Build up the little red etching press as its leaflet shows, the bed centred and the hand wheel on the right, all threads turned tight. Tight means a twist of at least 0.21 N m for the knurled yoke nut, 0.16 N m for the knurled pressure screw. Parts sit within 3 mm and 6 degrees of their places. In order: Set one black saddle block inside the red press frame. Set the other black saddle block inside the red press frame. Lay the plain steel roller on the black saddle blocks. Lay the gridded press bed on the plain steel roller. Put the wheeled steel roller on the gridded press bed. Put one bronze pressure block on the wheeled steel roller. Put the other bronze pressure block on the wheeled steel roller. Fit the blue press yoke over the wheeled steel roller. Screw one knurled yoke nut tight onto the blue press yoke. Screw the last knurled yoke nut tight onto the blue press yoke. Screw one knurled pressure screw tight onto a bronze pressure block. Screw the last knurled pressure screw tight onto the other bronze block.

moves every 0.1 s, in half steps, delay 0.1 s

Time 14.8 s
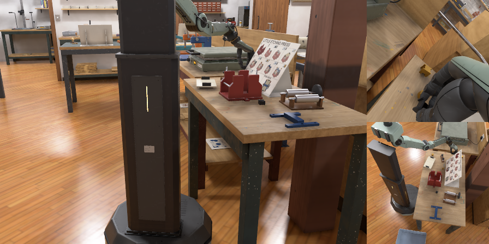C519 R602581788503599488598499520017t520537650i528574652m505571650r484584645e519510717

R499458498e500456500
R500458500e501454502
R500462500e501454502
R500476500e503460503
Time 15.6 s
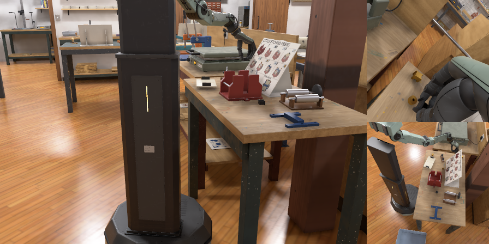C519 R602570788503599488598500520017t520537650i528574652m505571650r484584645e519497717

hold
R498478494500494500500
R495458488500488500500
R490456474498486501500
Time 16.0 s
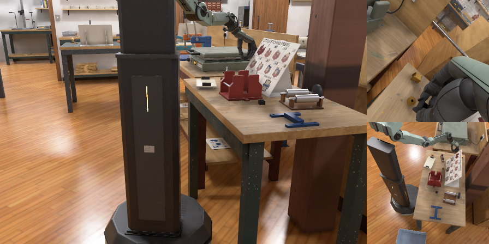C519 R601565787504599489597499524017t520537650i528574651m505571650r484584645e518502714

R488464462500486503500
R487468458500484503500
R487468455498482501500
R484474445498480501500
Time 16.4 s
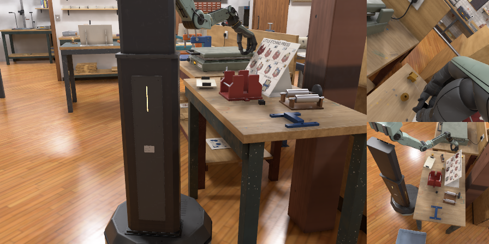C519 R599558778504599489593500536017t520537650i528574651m505571650r484584645e514512705

R479480433500476503500
R478482426500472503500
R476484415500466503500
R473486402498460504500
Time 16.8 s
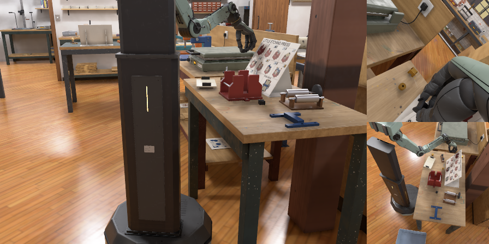C519 R594553762506599490583500555017t520537650i528574651m505571650r484584645e509522690

R469488392497454505500
R465488384497450505500
R464488380498448504500
R466488381497446503500
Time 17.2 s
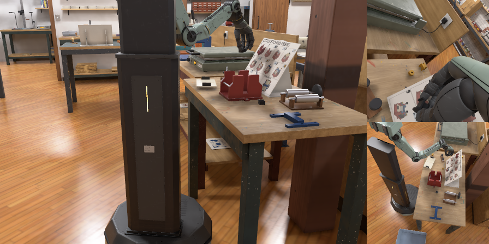C519 R586550738508599492558502582017t520537650i528574651m505571650r484584645e503530674

R466488381495446504500
R466488381495446507500
R466490381494448505500
R466494381495450504500
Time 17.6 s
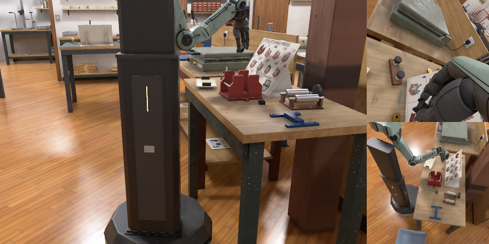C519 R578548712510599493520505598017t520537650i528574651m505571650r484584645e501533663

R464504380497454500500
R464522383499462493500
R467548399499468493500
R477576425496470498500
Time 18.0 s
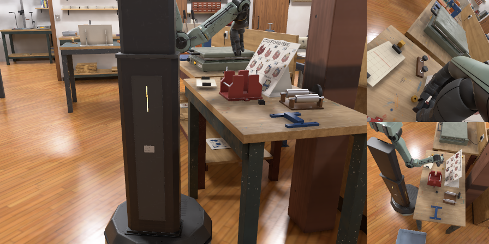C519 R571552688517598497490504599017t520537650i528574651m505571650r484584645e494535654

R489580457493472504500
R498560483491478511500
R502534496492486512500
hold
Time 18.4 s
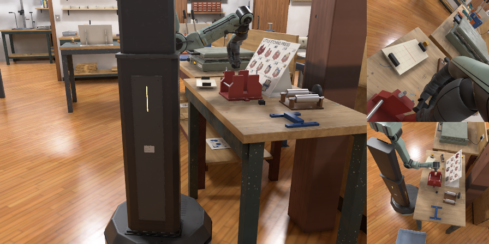C519 R569566682512599496473508596017t520537650i528574651m505571650r484584645e495535653

R497502500
R497500500498500501500
hold
hold
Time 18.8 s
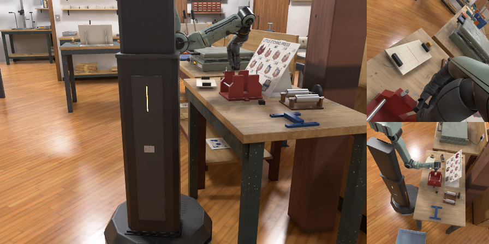C519 R569566682511599495473508596017t520537650i528574651m505571650r484584645e495535654

hold
hold
R504498502
R508500503
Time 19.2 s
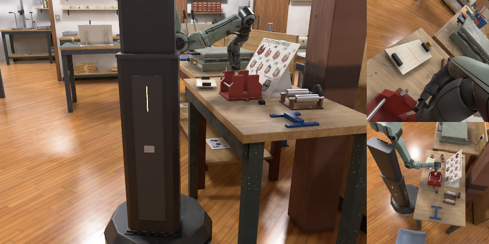C519 R570566682511599495473508596017t520537650i528574651m505571650r484584645e496535654

R505504503500500503500
R504508502
R501508502498500501500
R500506500498498501500
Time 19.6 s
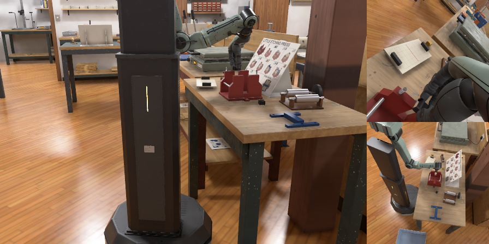C519 R571567682510599494473508596017t520537650i528574651m505571650r484584645e497534654

R499508498
R500508500
hold
hold
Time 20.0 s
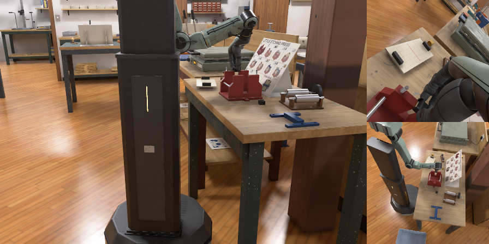C519 R571569682509599494472508596017t520537650i528574651m505571650r484584645e497534654

hold
R497500500498500504500
R497504500
R500518500498498501500
R500534500
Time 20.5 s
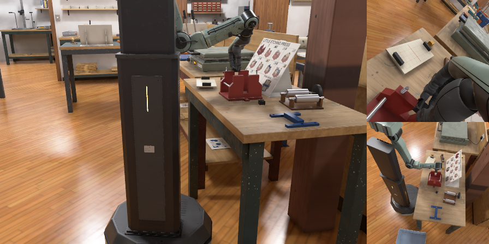C519 R570570682507599493471509595017t520537650i528574651m505571650r484584645e498534654

R500546500
R498552501
R500554500
R500552500
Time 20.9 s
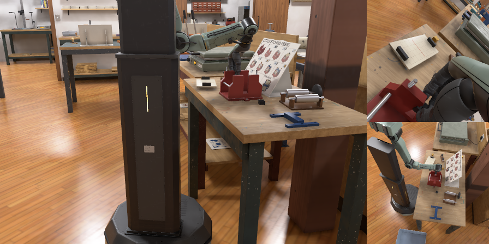C519 R570581682507599493471509595017t520537650i528574651m505571650r484584645e496535654

R500546500
R500538500
R499522498
hold
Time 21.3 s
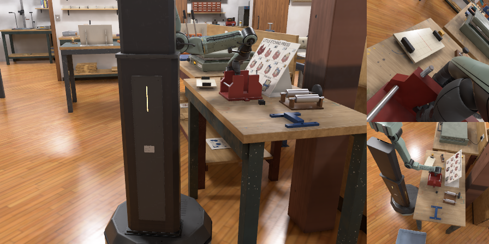C519 R571590682507599493471509595017t520537650i528573651m505571650r484584645e495535654

hold
Rt499502499i500495499m501500500
R500498500t501500500i500500501m500499500
Rt501500500i500501500m500501500r500501500
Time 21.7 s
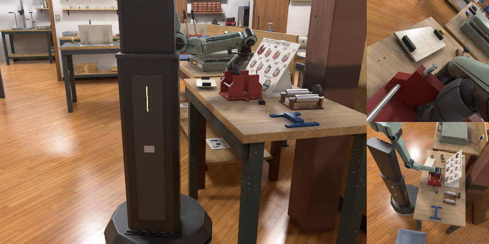C519 R570590682507599493471509595019t519535650i528573652m505572650r484584645e495535654

R500496500t500501500
R500478500t500500499i500501499m500501499r500502500
R498452501i500502500m500501500r500502500
R500420500t500496500i500505500m500505500r500505500
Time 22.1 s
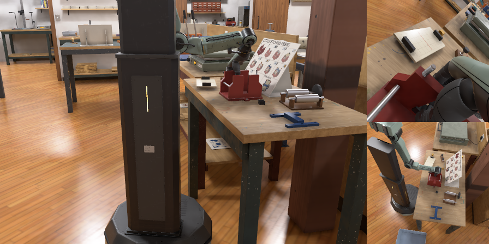C519 R570587682507599493471509595020t520535650i528575651m505573650r484585646e495535654

R500398500500504500500t499495499i500507499m500508500r500508500
R502390496503516492500t499494499i499508499m500510500r500510500
R504394486510530484500t500493499i499508499m500510500r500510500
R514410456509546489500
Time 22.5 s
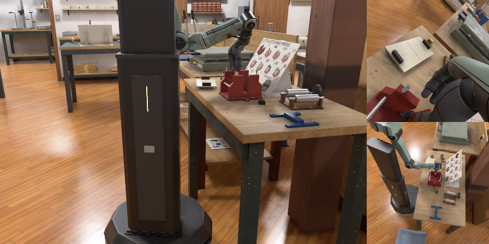C519 R571565682512599494479508597035t519529649i527583651m505583650r484595646e494535653

R529430424507556499500t500497500r500502500
R545458402504560510500
R551484394503560519500r500498500
R548502397502562517500r500497500
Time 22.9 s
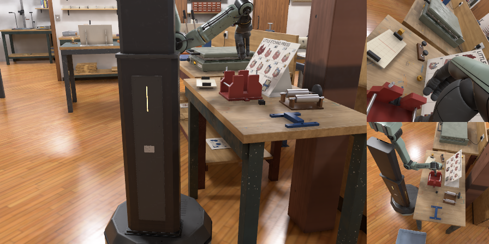C519 R578552665508600494521504598044t520525649i527587650m505587650r484599646e498534647

R542512405501562510500r500497500
R536520413501564504500r500497500
R531530417502566499500r500497500
R531546423500564497500
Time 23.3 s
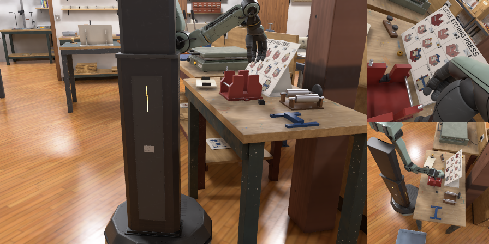C519 R586555645498600496563504578044t519525649i527587650m505588650r484595646e497534643

R530560428500564497500r500497500
R525578441500564497500
R517590453500564497500r500497500
R509602468499562496500r500497500
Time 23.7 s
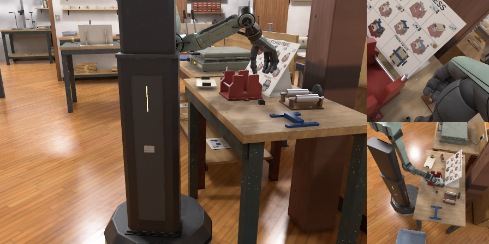C519 R592569631497600499592503539044t519525649i527587650m505588650r484592646e490536645

R504606483498554494500r500497500
R500588494498538494500r500497500
R502560499499522496500
R500532500499510498500
